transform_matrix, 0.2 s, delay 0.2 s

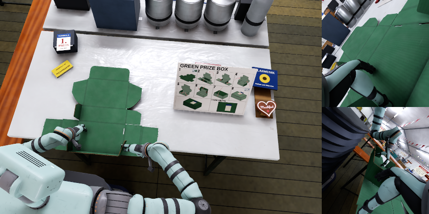R 324 -220 824, 4 18 -98, 20 96 18, 81, tips 13 -11 103, 18 85 106, 4 84 105. L 365 61 794, -19 4 -98, -97 17 19, 81, tips 13 9 104, 18 -87 105, 3 -87 105. Base. Camera 20 -377 2111, 40 4 -91, 15 -99 2
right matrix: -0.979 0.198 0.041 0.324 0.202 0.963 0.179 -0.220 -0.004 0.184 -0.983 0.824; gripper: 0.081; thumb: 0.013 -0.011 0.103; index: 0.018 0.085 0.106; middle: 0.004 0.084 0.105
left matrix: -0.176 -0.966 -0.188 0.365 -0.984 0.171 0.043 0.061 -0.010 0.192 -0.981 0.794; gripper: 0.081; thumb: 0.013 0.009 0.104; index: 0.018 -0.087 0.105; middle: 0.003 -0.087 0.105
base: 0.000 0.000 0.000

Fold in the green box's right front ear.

right matrix: -0.999 0.040 0.009 0.308 0.041 0.993 0.110 -0.163 -0.004 0.110 -0.994 0.819; thumb: 0.013 -0.009 0.104; index: 0.018 0.088 0.105; middle: 0.003 0.089 0.105
left matrix: -0.179 -0.956 -0.234 0.365 -0.984 0.173 0.045 0.062 -0.002 0.239 -0.971 0.783; middle: 0.003 -0.100 0.104
